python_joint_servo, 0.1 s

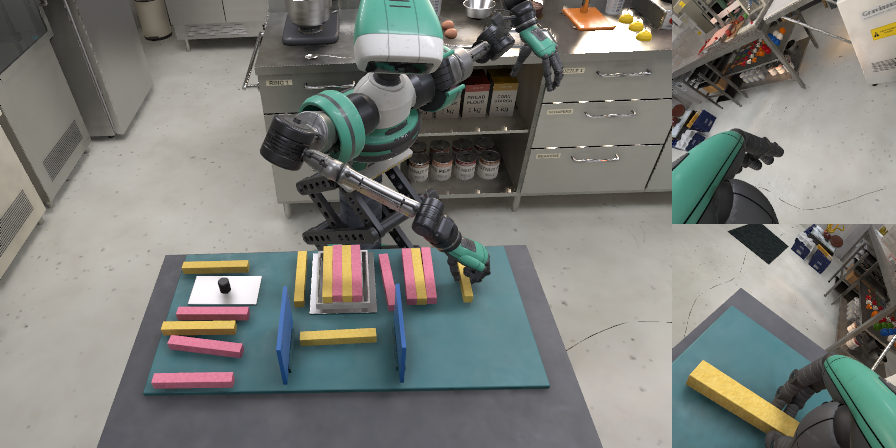R joints -26 129 29 101 136 -36 -30, 561 -228 36, -4 -1 -100, 69 73 -3, 15, tips 15 31 124, 23 61 125, 6 61 125, -10 43 56, -22 42 51. L joints 132 94 -63 133 -76 103 -139, 337 312 249, 0 0 -100, -100 0 0, 96, tips 15 12 123, 21 -106 124, 4 -106 125, -13 -107 122, -28 -104 102. Torso joints 160. Base. Camera 1005 -956 933, -58 47 -66, 66 75 -5
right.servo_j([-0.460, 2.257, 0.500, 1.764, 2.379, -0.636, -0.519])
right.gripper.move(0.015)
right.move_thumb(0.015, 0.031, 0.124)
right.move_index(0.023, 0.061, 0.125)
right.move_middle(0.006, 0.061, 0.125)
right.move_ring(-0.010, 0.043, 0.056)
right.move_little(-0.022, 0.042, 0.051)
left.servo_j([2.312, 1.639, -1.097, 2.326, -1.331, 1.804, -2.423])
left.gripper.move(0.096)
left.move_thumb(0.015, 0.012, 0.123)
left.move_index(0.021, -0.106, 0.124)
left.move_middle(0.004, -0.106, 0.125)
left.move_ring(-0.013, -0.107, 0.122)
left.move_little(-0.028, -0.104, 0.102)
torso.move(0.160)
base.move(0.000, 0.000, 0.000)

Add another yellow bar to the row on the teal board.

right.servo_j([-0.460, 2.267, 0.481, 1.768, 2.396, -0.614, -0.535])
right.gripper.move(0.000)
right.move_thumb(0.016, 0.040, 0.122)
right.move_index(0.023, 0.056, 0.124)
right.move_middle(0.006, 0.056, 0.123)
right.move_little(-0.021, 0.042, 0.051)
left.servo_j([2.311, 1.639, -1.098, 2.327, -1.332, 1.803, -2.423])
